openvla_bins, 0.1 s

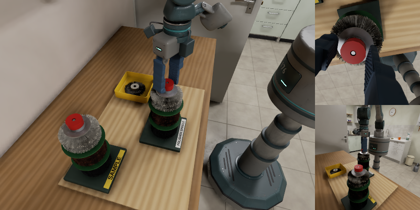R 43 -74 532, -1 68 74, 68 -53 50, 46. Camera 1443, 1 -67 -74

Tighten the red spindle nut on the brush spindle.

126 128 129 129 112 111 130
